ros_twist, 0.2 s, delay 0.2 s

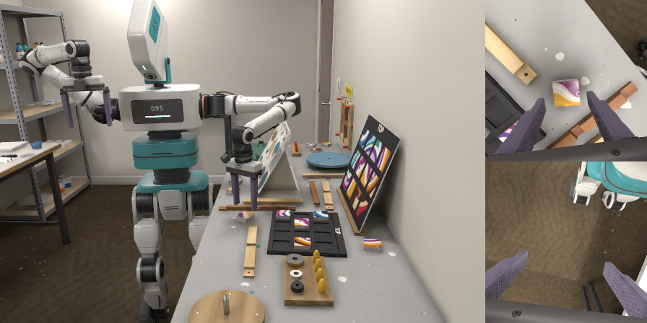R 307 -212 368, 0 0 -100, 0 100 0, 128. L 384 334 63, 0 0 -100, -64 -77 0, 70. Base. Camera 1645 315 633, -95 1 -31, 2 100 -4

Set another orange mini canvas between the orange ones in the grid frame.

right_twist: {linear: {x: 0.000, y: 0.000, z: 0.000}, angular: {x: 0.00, y: 0.00, z: 0.00}}
right_gripper: {position: 0.128}
left_twist: {linear: {x: 0.000, y: -0.001, z: -0.006}, angular: {x: 0.00, y: 0.00, z: 0.00}}
left_gripper: {position: 0.070}
cmd_vel: {linear: {x: 0.000, y: 0.000}, angular: {z: 0.00}}
